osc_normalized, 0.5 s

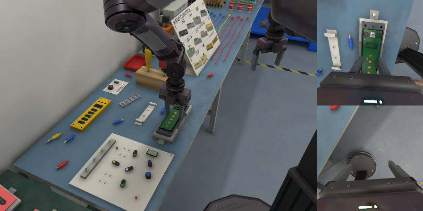R 403 -186 936, 0 0 -100, 0 -100 0, 110. L 359 243 826, -1 1 -100, -70 -71 0, 45. Base. Camera -353 550 1493, 74 -25 -63, -33 -94 -1

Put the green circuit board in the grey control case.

[0.000, 0.000, 0.000, 0.000, 0.000, 0.000, -1.00, 0.002, 0.001, -0.001, -0.005, 0.003, 0.000, -0.08, 0.000, 0.000, 0.000]
